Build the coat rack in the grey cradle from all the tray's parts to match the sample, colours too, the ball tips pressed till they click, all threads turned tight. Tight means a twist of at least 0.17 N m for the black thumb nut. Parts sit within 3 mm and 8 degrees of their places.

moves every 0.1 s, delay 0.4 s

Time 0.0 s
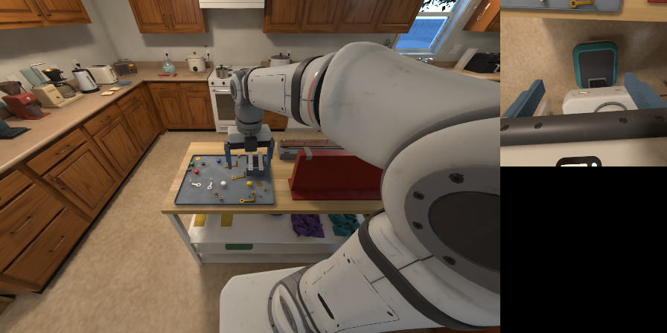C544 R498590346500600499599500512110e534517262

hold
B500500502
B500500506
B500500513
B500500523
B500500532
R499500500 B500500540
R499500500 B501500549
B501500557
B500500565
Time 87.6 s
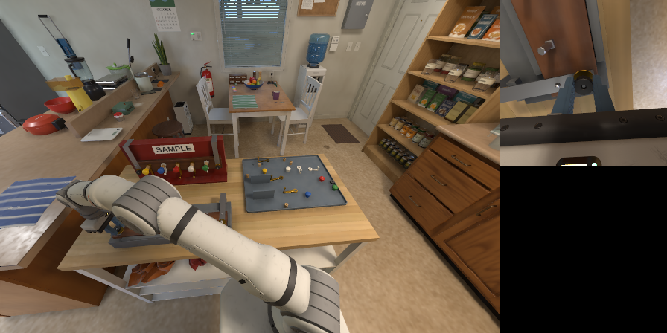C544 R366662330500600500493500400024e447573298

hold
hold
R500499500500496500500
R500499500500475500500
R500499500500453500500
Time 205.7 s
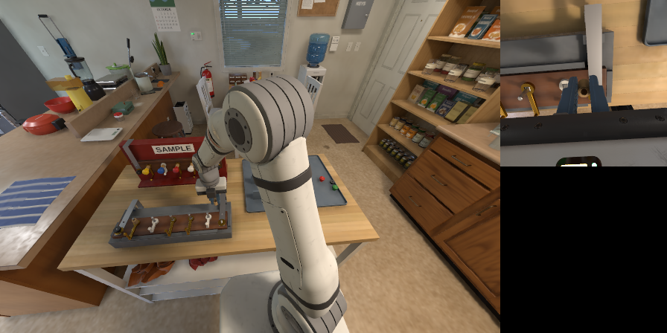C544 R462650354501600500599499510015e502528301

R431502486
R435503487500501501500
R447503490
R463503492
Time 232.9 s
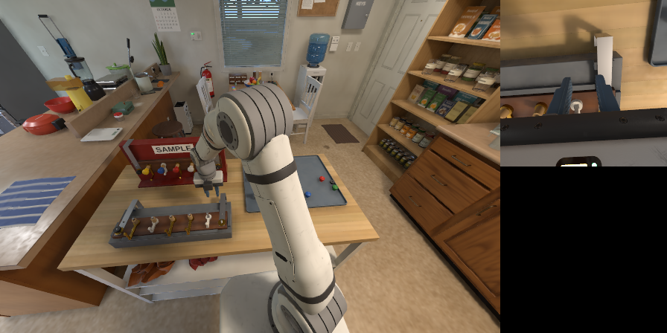C544 R460652367500600502599499510032e499532308

R552500551502500499500
R552500551502500499500
R552500551502500500500
R553500551502500500500
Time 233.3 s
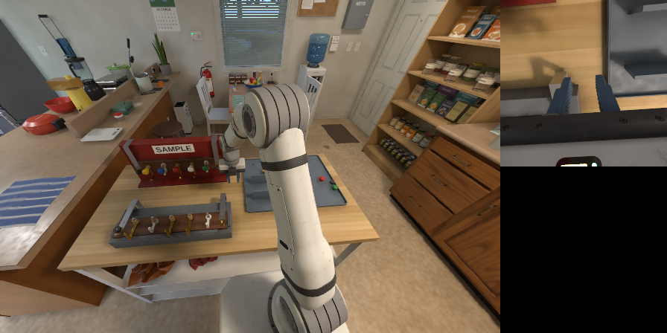C544 R479652385500600503599500510032e508534318

R553501551502499500500
R552504551502499500500
R551509550502500500500
R552516550503500500500
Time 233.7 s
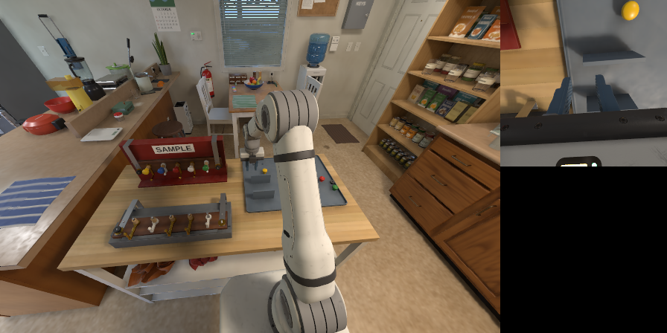C544 R503652409499600505599500510032e517540329

R551525550
R549532548502500499500
R547535546502500499500
R545532544502500500500
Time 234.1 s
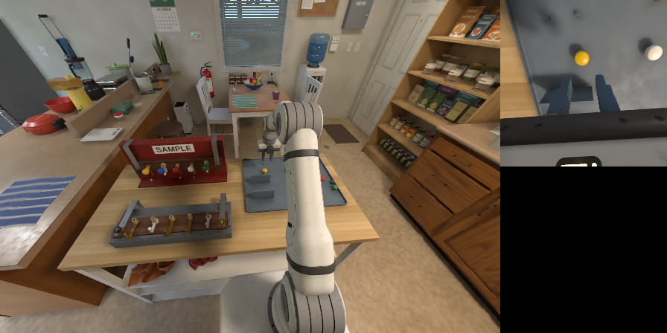C544 R525654429499600507599501511032e527550341

R537526536502500500500
R525518526
R512509514
R505503506
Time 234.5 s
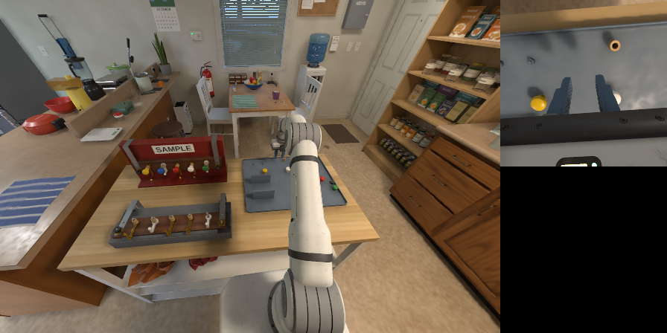C544 R546667449499600509599500511032e537571355

hold
hold
hold
R500507500497500500500
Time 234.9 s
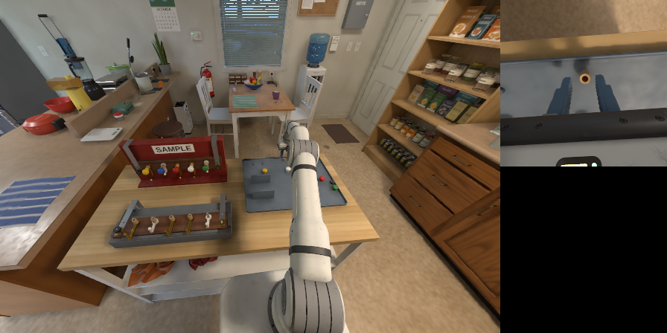C544 R555673458499599511599500511032e544591363

R500515500494500500500
R500520500
R500516499498500499500
R500507498
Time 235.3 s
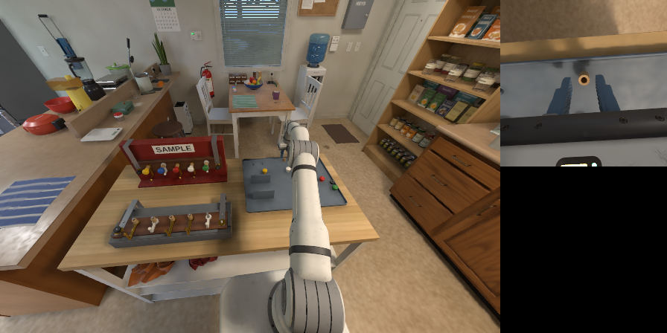C544 R555673458499599511599500511032e544592363

hold
hold
R500500500
R500500500500500500495
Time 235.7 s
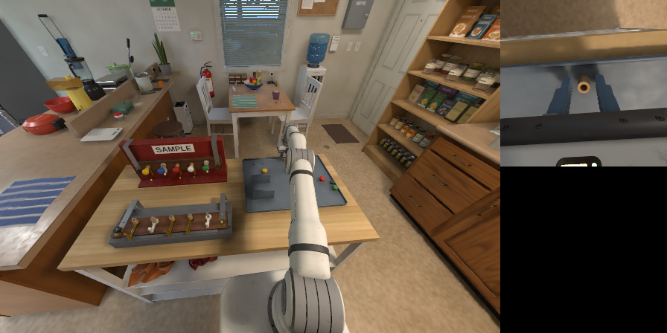C544 R555680458500600505599500511032e544602365

R500500500
R500500500500500500495
R500499500500500500495
hold
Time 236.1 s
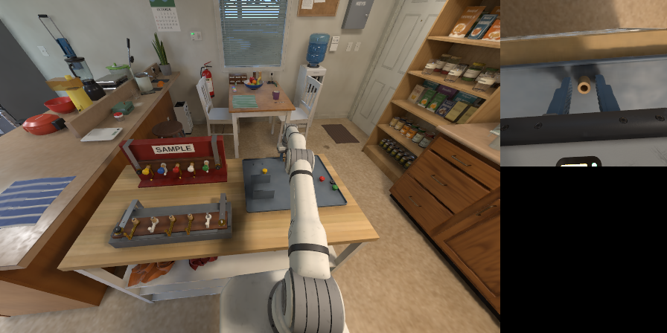C544 R555681458500600505599500511032e544602365

hold
R500500499
R500500499500500500495
hold
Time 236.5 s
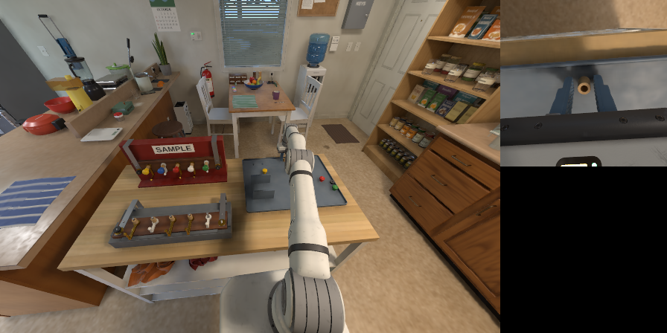C544 R555680458500600505599500511027e543603365

R500500500500500500495
hold
R500500500500500500495
R500499500500500500504
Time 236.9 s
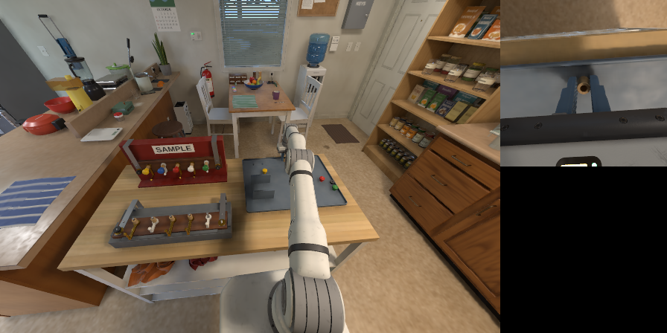C544 R555681458500600505599500511017e543603365

R499494499
R497487496
R490475488
R481465478
R470456467
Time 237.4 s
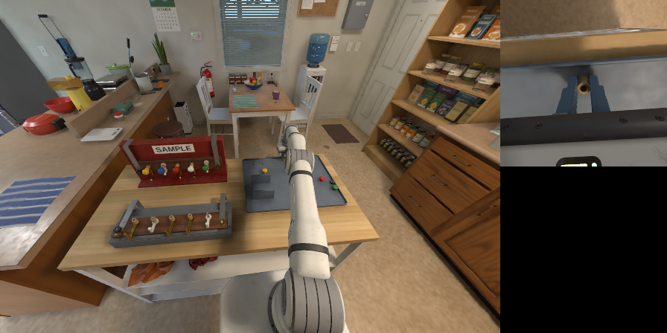C544 R555680458500600505599500511016e543603365

R463454459
R460457454
R457464451
R455475448
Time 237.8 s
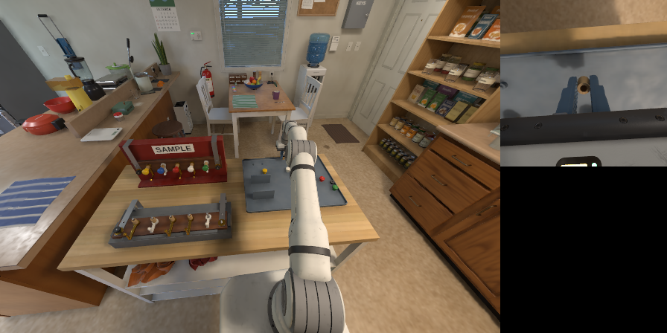C544 R551672454500600505599500511016e541587362

R453484447499501501500
R452493446
R452498447
R453500447
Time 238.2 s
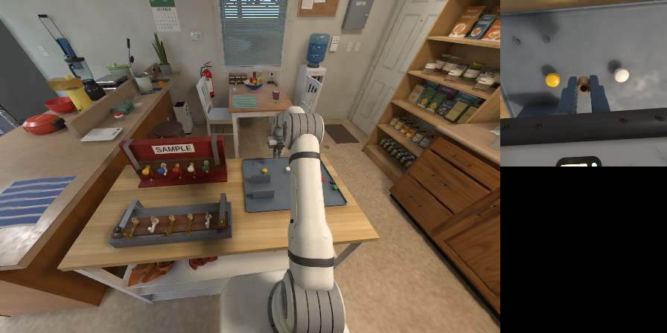C544 R535655436500600506599499511016e533558348

R453500447
R453500447
R452500447
R453500447
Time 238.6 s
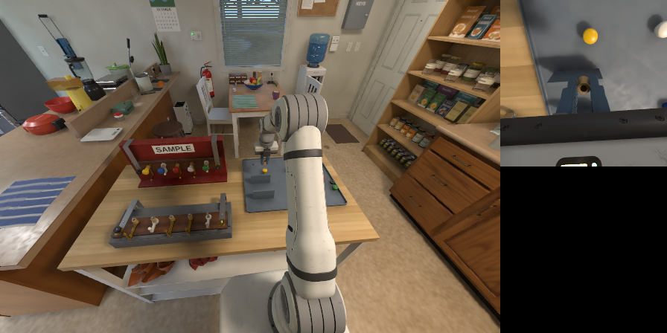C544 R515650414500600506599500510016e524542333

R453500447
R453500447499501500500
R452500447
R452500447
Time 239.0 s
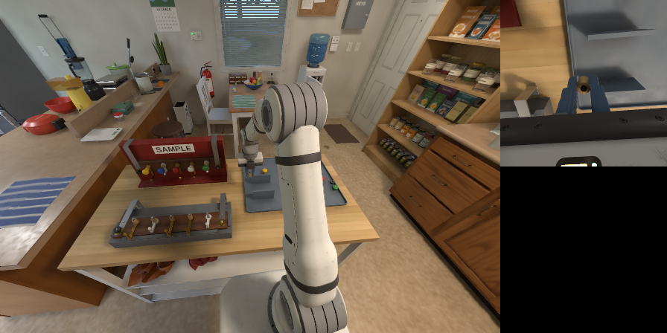C544 R496650392500600505599500510016e516533319

R453500448
R456501451
R460502456
R470502468
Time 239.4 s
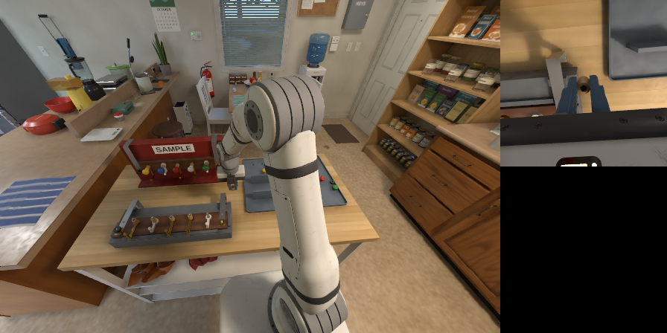C544 R477650370500600505600499510016e509528307

R481501480
R491500492
R497500498
hold
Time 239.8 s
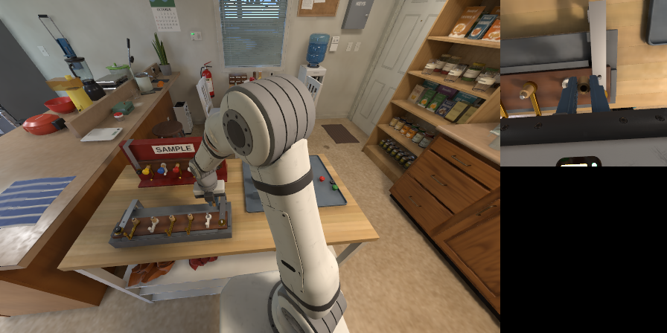C544 R459651350501600505600499510016e503526298

hold
R500504501
R500508501
R500510500
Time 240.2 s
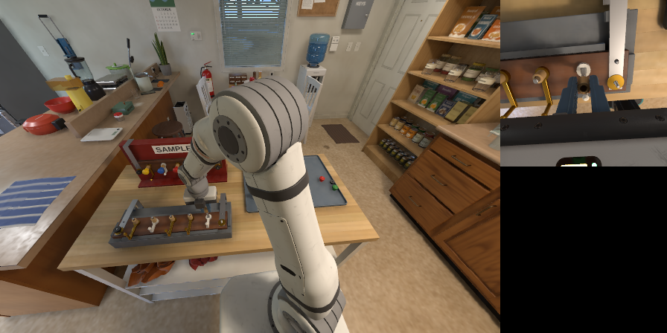C544 R454651345500600505600499510016e501526296

R500510500
R500511500
R500512500
R500513500
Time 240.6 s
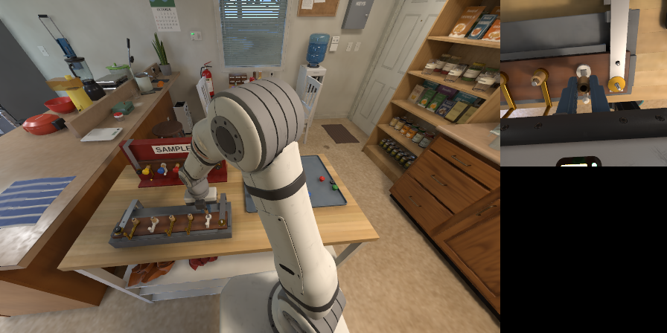C544 R454653345500600505600499510016e500527297

R500513500
R500511500
R500508500
R500504500
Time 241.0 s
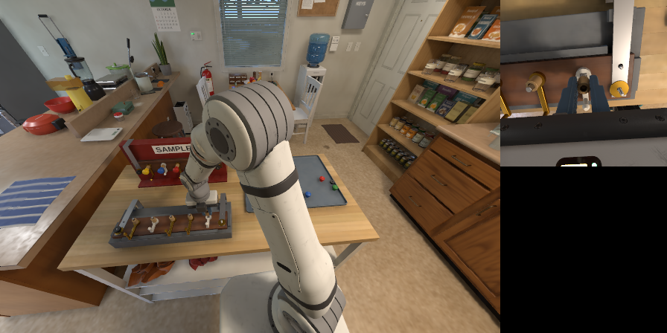C544 R454658345500600505600499510016e498529299

hold
hold
R500502500500500500529
hold
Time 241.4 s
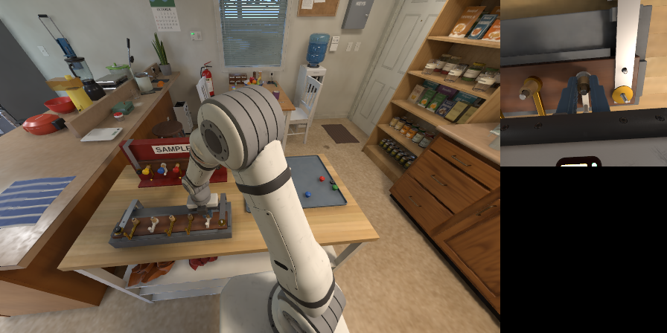C544 R454662345500600505600499510016e495531302

hold
R500500500
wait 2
R500497500
R500492500
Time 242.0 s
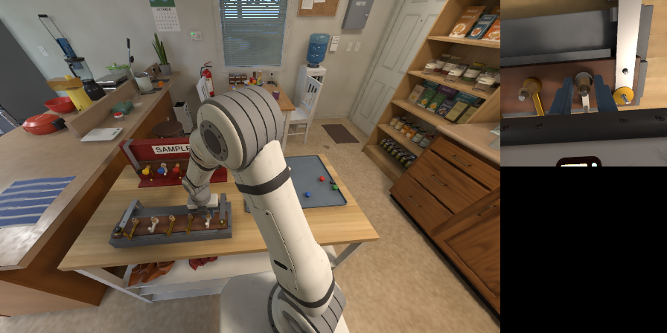C544 R454663345500600505600499510028e495531302

R500485500
R500478500
R504477505
R511481513
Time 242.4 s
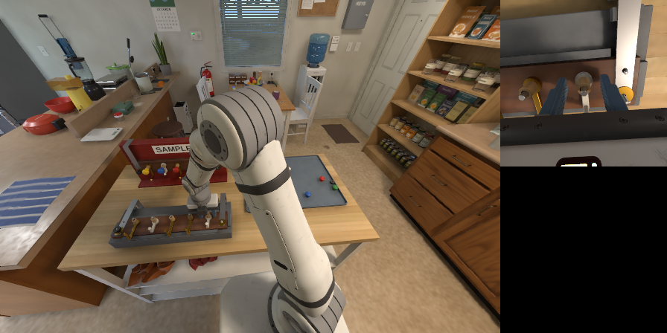C544 R454662345500600505600499510045e495531302

R521489526
R531496540
R539500550499500499500
R543500555
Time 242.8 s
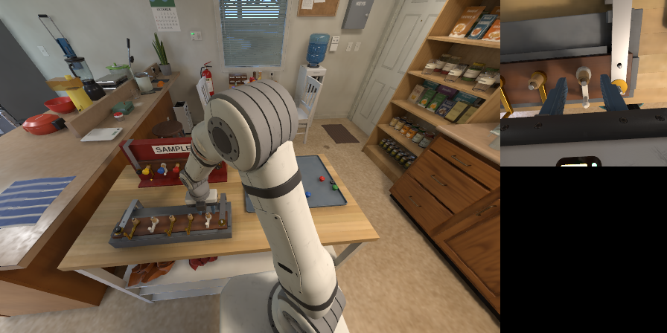C544 R454656345500600505600499510045e499528298

R544500556499500500500
R544500557499499500500
R545501557
R545503557
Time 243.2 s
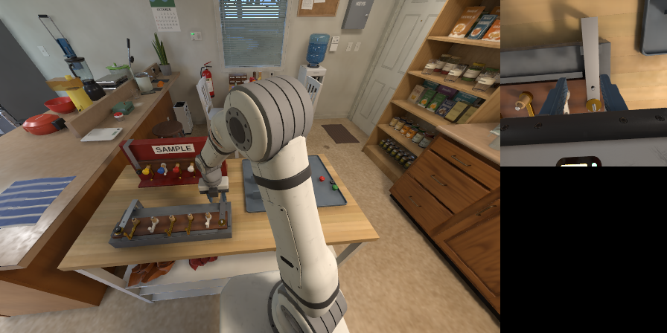C544 R466652360500600504600500510045e504528304

R545507556500500499500
R544514556499500499500
R543523556
R542530555499500500500
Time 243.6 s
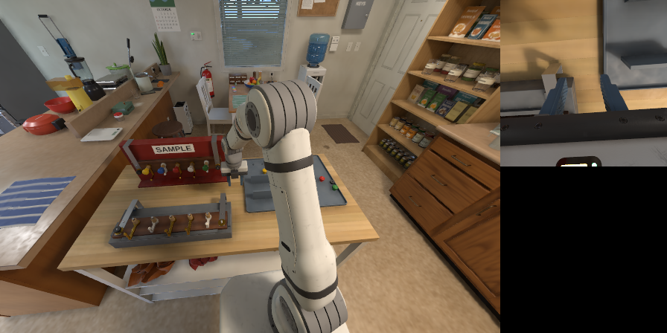C544 R484652383500600502599500511045e511533317

R541533552
R538531549
R531525541
R522517528500499499500
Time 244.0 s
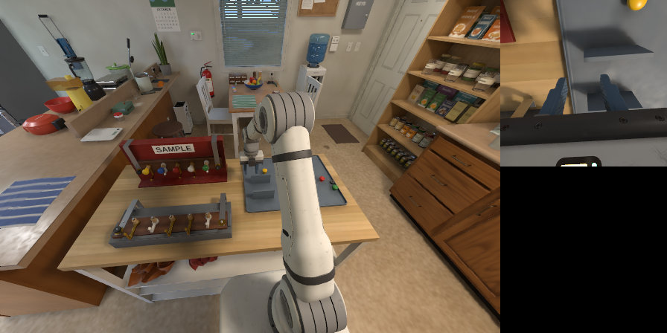C544 R502657406500600500599500511045e517543333

R512510516
hold
hold
hold
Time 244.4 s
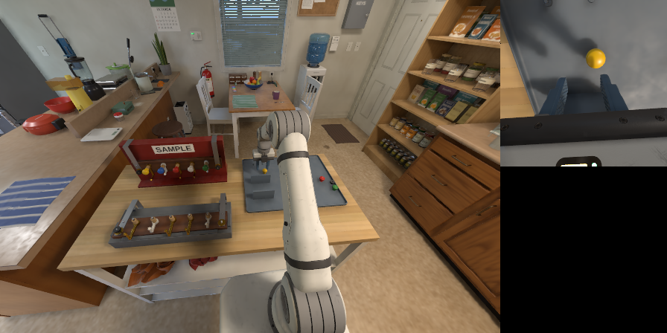C544 R517668424500600499599500511045e524560348

hold
R500504500
R500509500
R500515500
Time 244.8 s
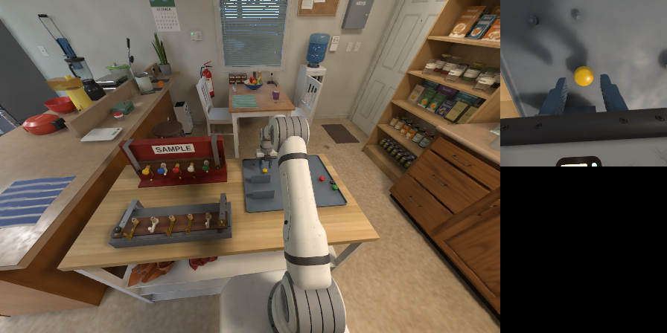C544 R521672430500600499599500511045e526564352

R500518500
R500515500
R500509500
hold
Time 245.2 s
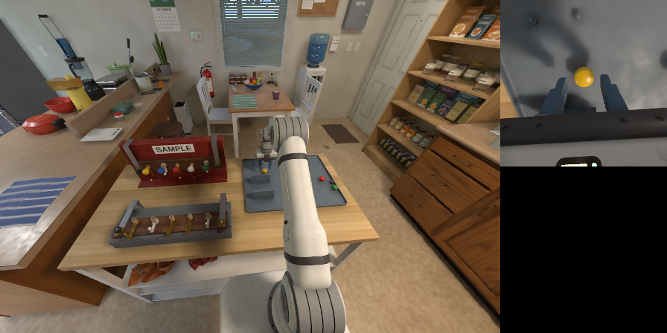C544 R521674430501600499599500511045e526565352

hold
R500500500
hold
hold
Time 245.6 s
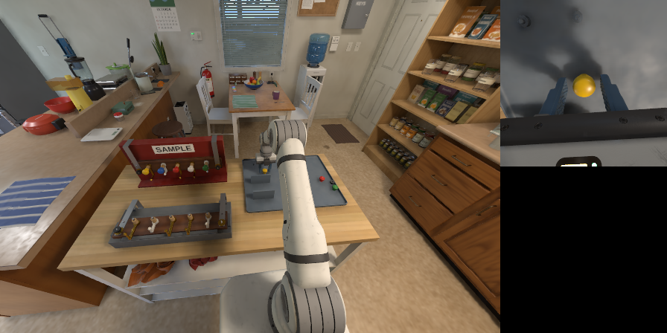C544 R521680430501600499599500511045e525568354

hold
R500499499500500500460
R500499499500500500460
R500500500500500500460
hold
R500500500500500500465
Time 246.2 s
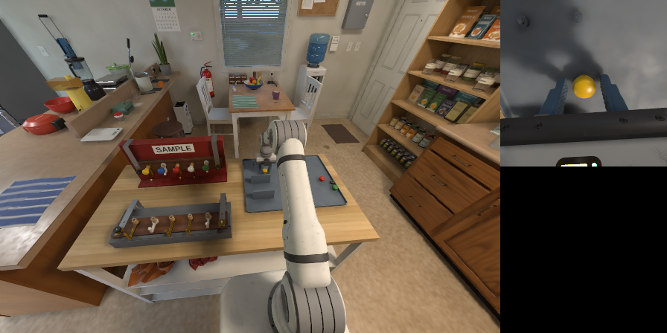C544 R521680430501600499599500511045e525569354

hold
hold
hold
R500497500
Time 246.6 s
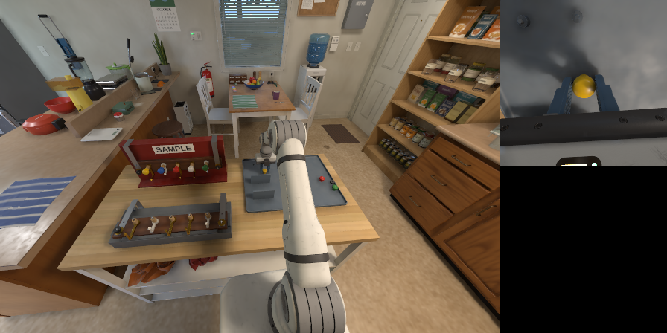C544 R521680430501600499599500511031e525569354

R500492500
R500482500
R500471499
R498460498
R494452495
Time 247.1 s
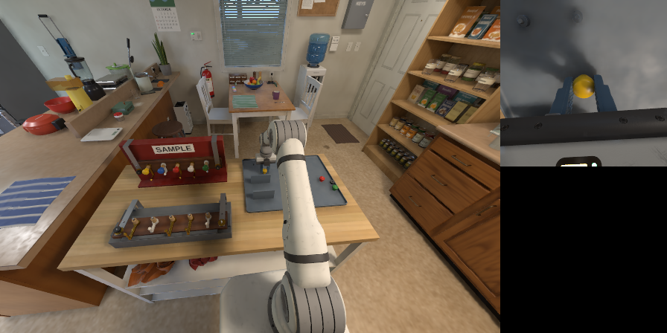C544 R521680430501600499599500511027e525568354

R484448490
R472448482
R460451474
R453456469
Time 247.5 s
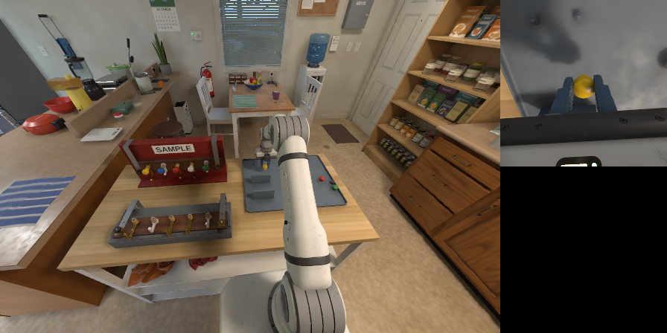C544 R521669430500600499599500511027e525563350

R449463466
R446472464
R443482462499501501500
R442491462
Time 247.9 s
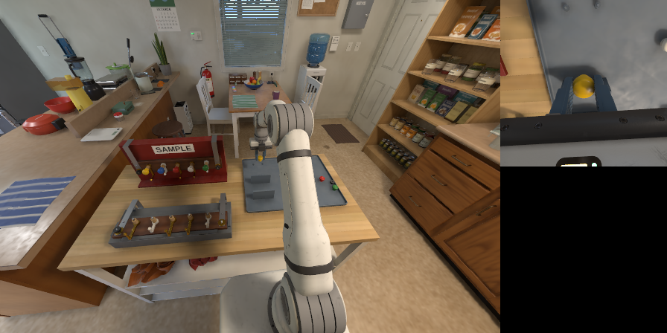C544 R510648423501600500599499511027e521550340

R442497462
R442500462500500500500
R442500462
R442500462
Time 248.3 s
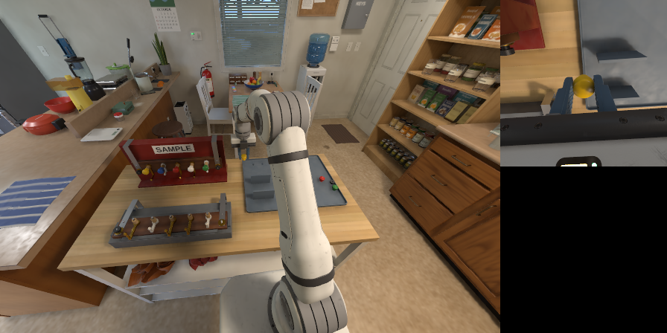C544 R491636411501600500599499511027e512540328

R442499463
R442500462
R442500462
R442500462
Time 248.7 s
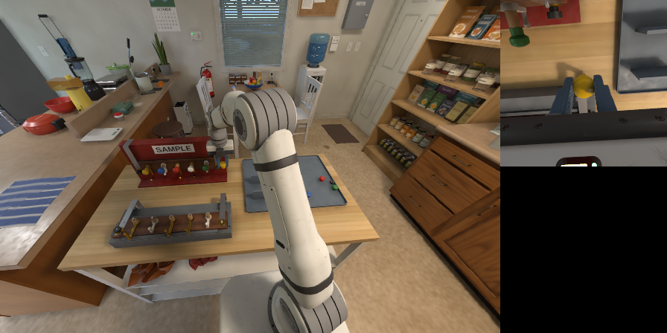C544 R467635395501600500599499510027e503537319

R442500462
R442501462
R442503462
R442508462500501500500
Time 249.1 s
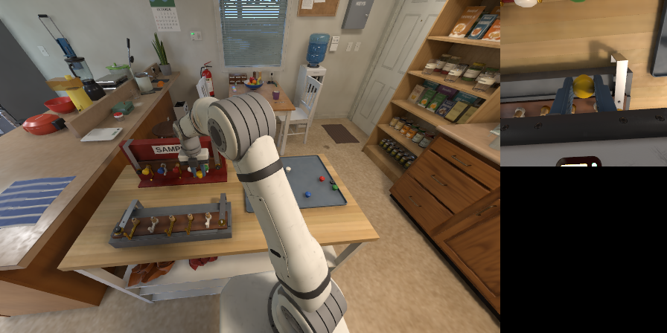C544 R443635379501600500599499510027e493537313

R442515463
R443523463
R446527465
R450526468
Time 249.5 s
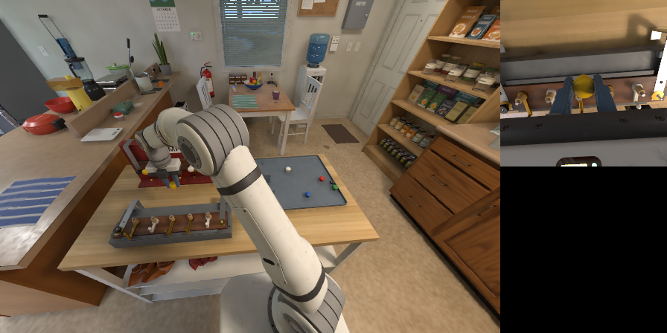C544 R416635362501600500599499510027e481541308

R459521474
R472515482
R485508490
hold
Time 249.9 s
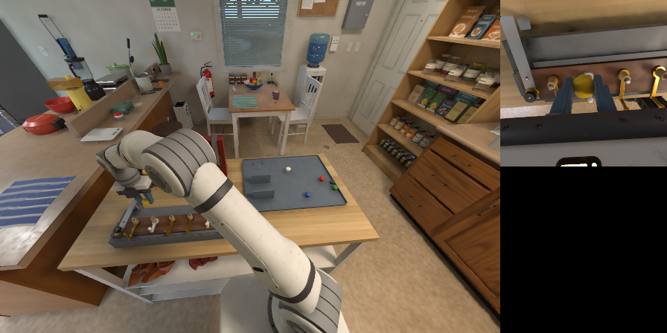C544 R392644347502600500600498509027e466551304

hold
hold
hold
hold
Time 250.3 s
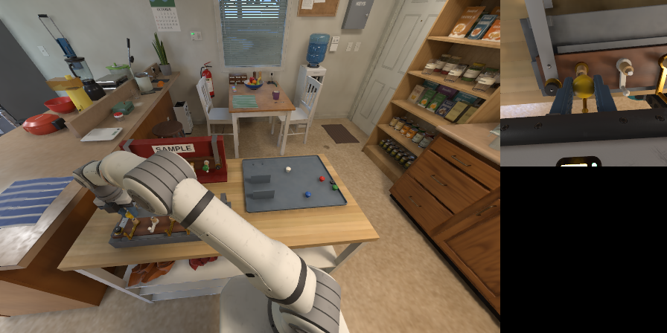C544 R380651338502600500600498510027e457559301

hold
R501500501
hold
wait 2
R500501499
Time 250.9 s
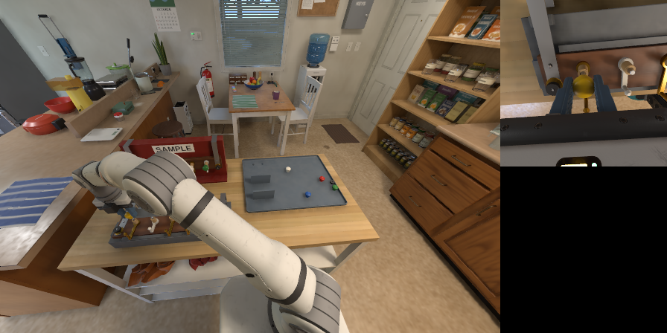C544 R379651338501600500600499510027e457559301

R500503499
R500505500
R500505500
R500507500
R500508500
R500510500
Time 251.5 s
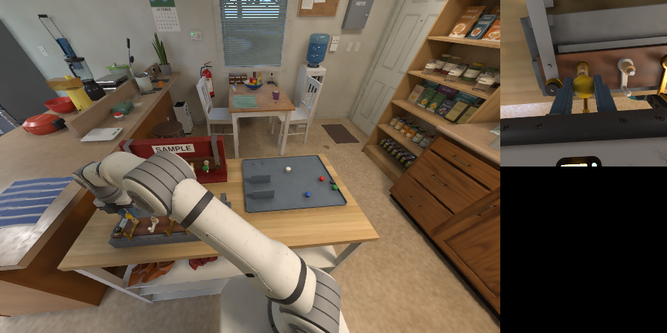C544 R380651338501600500600499510027e457559301

R501511500
R501512500
R501515500
R501518500
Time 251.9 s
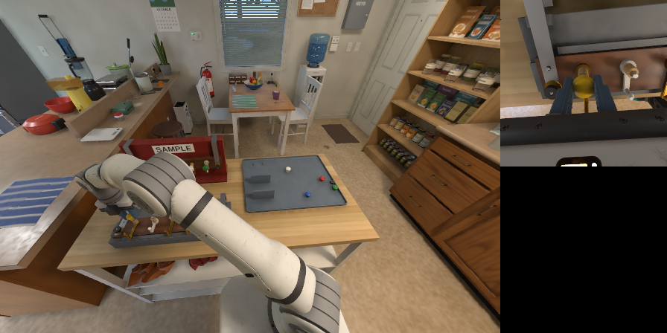C544 R379654338501600500600499510027e457560302

R501518500
R501522500
R501526500499500499500
hold
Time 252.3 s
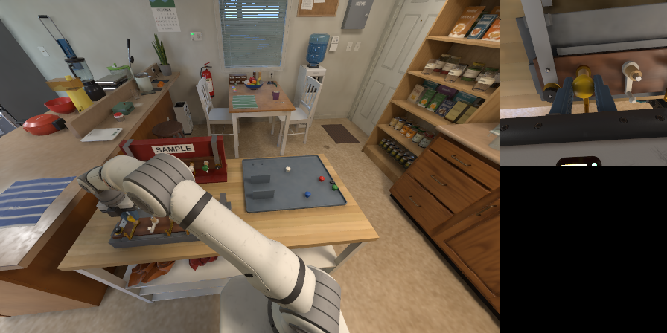C544 R379656339501600500600499510027e456561302

R501525500
R501519500
R501511500
R501505500
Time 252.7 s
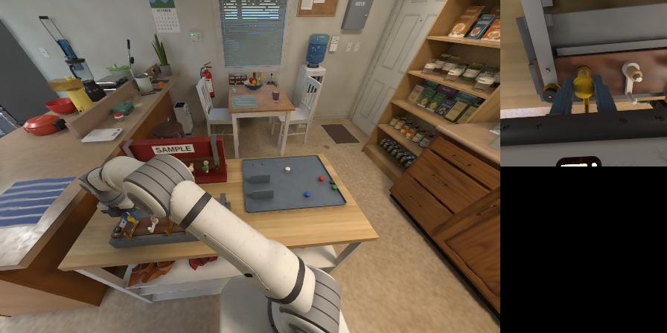C544 R378656339500600501600500510027e455562303

R501500500
R501498500
R501497500
hold
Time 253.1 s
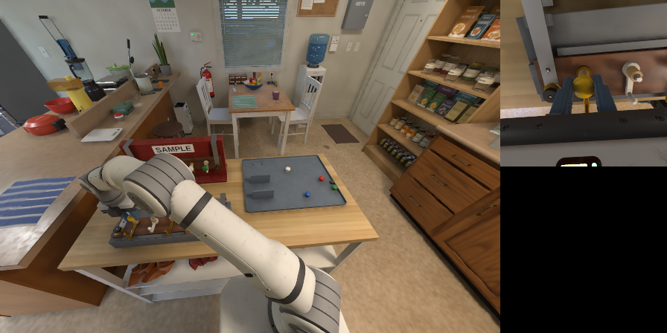C544 R379656339500600500600500510027e456561302

hold
R501497500500500500518
hold
hold
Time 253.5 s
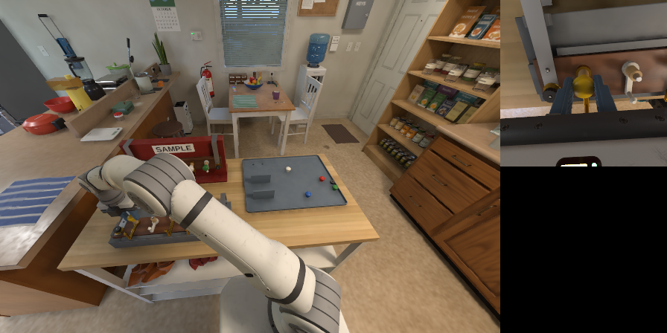C544 R380656338501600500600499510027e457561302

hold
hold
hold
R500497500
R500493500
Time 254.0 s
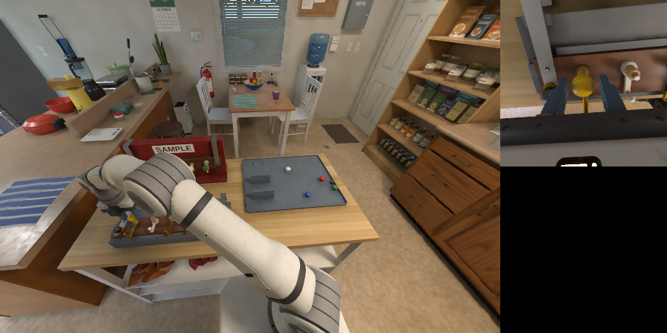C544 R380655338501600500600499510045e456561302

R500487500
R501481500
R507481502
R518487505
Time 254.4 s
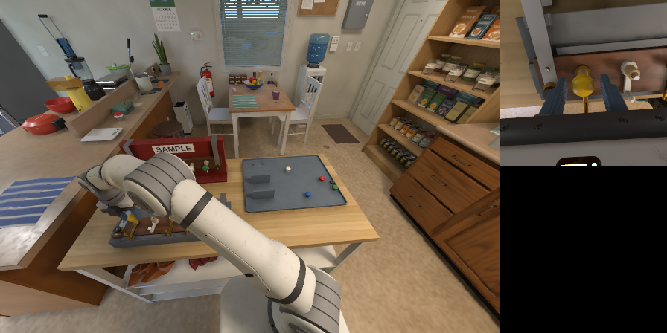C544 R380655338501600500600499510045e457561302

R535494509
R551498512
R564499515
R569500516
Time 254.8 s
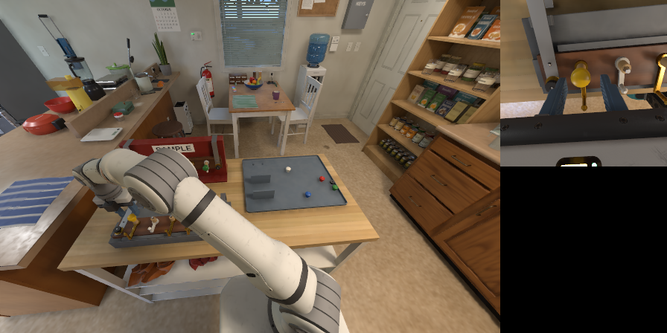C544 R381648339501600500600499510045e459557301

R571500517
R571500517
R571499517
R571499517
